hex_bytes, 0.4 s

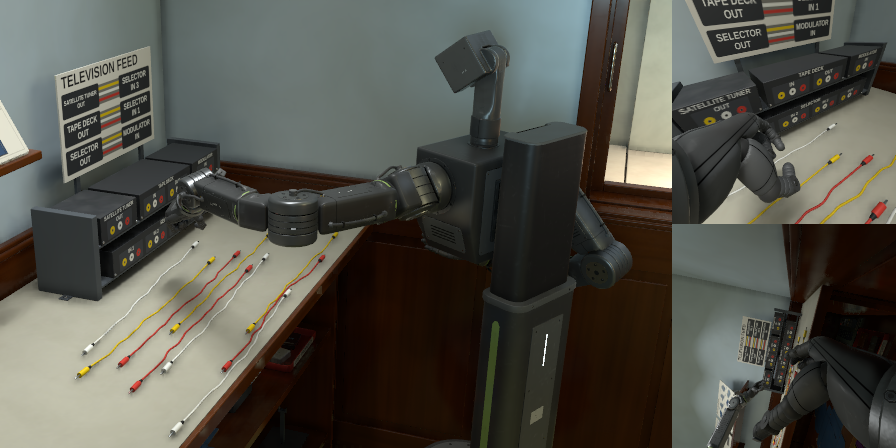R 295 829 2112, -65 -50 -57, -72 18 67, 81, tips 13 -11 103, 18 89 104, 4 90 105, -10 90 102, -23 87 86. L -307 748 1908, 25 84 48, 89 -1 -45, 10, tips 14 -24 90, 15 -56 92, 5 -36 62, -8 -34 55, -18 -33 50. Base. Camera 892, 1 36 93, 100 -3 0

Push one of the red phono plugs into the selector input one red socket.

800800800800800800000800800800800800800800800800800800800800800800A36815BD48C080D6E8DF1800800800800800800800800800800800800800800800800800800
